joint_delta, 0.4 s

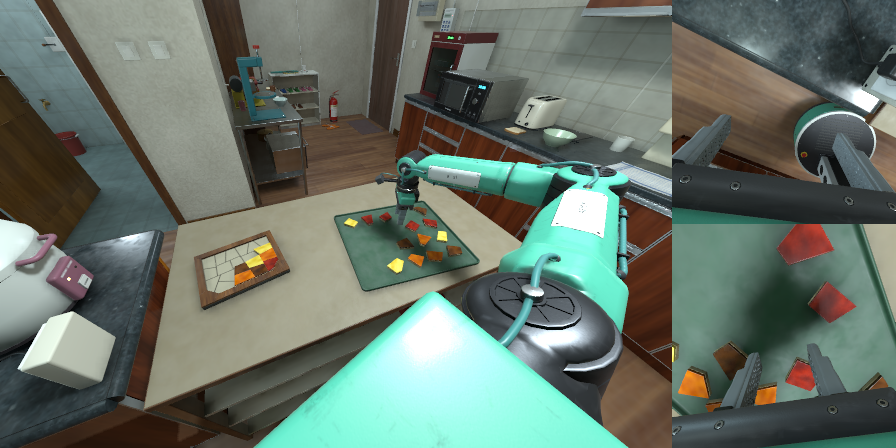R joints 68 86 -80 94 -92 78 -40, 477 -621 894, 0 0 -100, 73 -68 0, 49. L joints 102 78 -92 109 96 -98 31, 498 464 1057, 0 0 -100, 0 -100 0, 110. Torso joints 631. Base. Head -37 42. Camera 120 -51 1428, 59 -45 -67, -61 -79 0

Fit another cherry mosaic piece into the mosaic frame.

R468549498414537467446500 B500500500
